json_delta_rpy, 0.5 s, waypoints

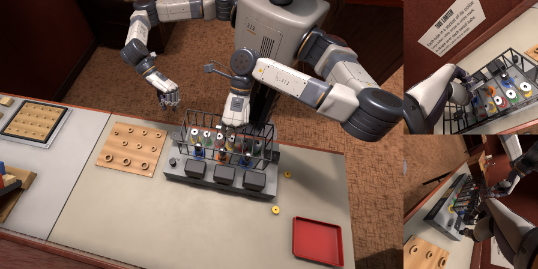R 539 -97 206, 40 32 -86, -51 86 9, 12, tips 15 27 125, 15 66 125, 7 43 74, -10 41 66, -21 39 59. L 481 137 244, 4 -2 -100, -86 -51 -2, 7, tips 16 -35 123, 24 -57 125, 7 -57 125, -10 -42 56, -22 -41 51. Base. Camera 775 334 854, -32 -35 -88, -69 73 -4

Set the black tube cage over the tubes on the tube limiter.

{"right": {"position": {"x": -0.3, "y": 0.0, "z": 0.1}, "thumb": {"thumb_x": 0.0, "thumb_y": 0.1, "thumb_z": 0.0}, "index": {"index_x": -0.2, "index_y": 0.1, "index_z": 0.0}, "middle": {"middle_x": 0.0, "middle_y": 0.0, "middle_z": 0.1}, "ring": {"ring_x": 0.0, "ring_y": 0.0, "ring_z": -0.4}, "little": {"little_x": 0.3, "little_y": 0.0, "little_z": 0.1}}, "left": {"position": {"x": -1.0, "y": -0.3, "z": -13.1}, "rotation": {"roll": -0.1, "pitch": 0.0, "yaw": 0.0}, "grip": 0.00, "thumb": {"thumb_x": 7.9, "thumb_y": -50.0, "thumb_z": -34.1}, "index": {"index_x": -5.6, "index_y": 27.1, "index_z": -14.7}, "middle": {"middle_x": -3.0, "middle_y": 25.6, "middle_z": -16.5}, "ring": {"ring_x": -0.5, "ring_y": 0.5, "ring_z": 0.6}, "little": {"little_x": 0.7, "little_y": 0.8, "little_z": 0.7}}, "base": {"forward": 0.0, "left": -0.1, "turn_left": 0.0}}
